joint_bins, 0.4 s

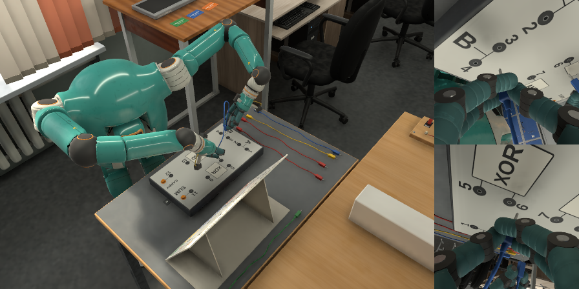R joints 124 19 -92 87 -55 40 35, 347 256 98, -23 56 -80, -75 -62 -23, 0, tips 0 -10 145, 12 -3 142, -12 11 146. L joints 122 140 -114 127 -49 77 -20, 243 368 103, 0 -62 -79, 93 -30 23, 0, tips 0 9 145, 12 2 143, -12 -11 147. Torso joints 432. Base. Camera 1216 -145 1109, -64 30 -71, 47 88 -5

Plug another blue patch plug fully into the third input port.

132 125 121 130 117 115 133 0 128 128 128 128 128 128 128 128 128 127 123 121 123 127 122 122 0 128 128 128 128 128 128 128 128 128 128 128 128 128
